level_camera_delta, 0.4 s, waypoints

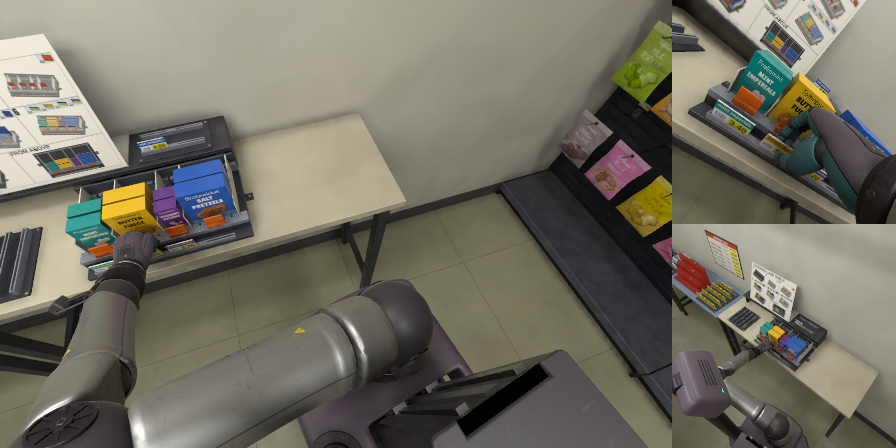R -450 673 319, -12 94 32, -33 -34 88, 9, tips 15 35 124, 24 59 125, 6 59 125, -10 43 56, -22 42 51. Base. Camera 693, 0 86 52, 100 0 0

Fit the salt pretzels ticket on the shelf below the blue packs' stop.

R499419507500500500499t500500500i500501500m500502500r500499503l500499503
